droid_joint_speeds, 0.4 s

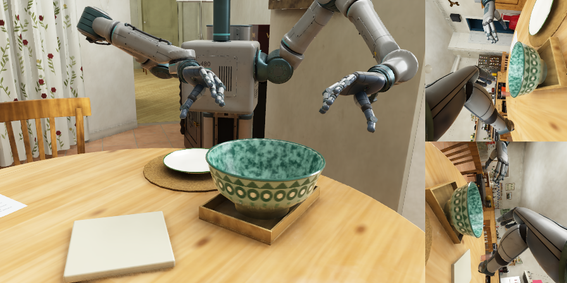R joints 127 36 63 126 12 50 -138, 539 54 939, 79 1 -62, 28 88 37, 93, tips 15 -10 122, 21 104 119, 4 105 123, -13 106 120, -29 101 98. L joints 166 30 -33 101 -132 74 -13, 556 388 940, 78 -9 -62, -17 92 -35, 93, tips 15 10 122, 21 -103 119, 4 -105 123, -12 -106 119, -28 -102 98. Torso joints 636. Camera 1407 278 1146, -93 -21 -31, -22 97 0

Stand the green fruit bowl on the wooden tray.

done
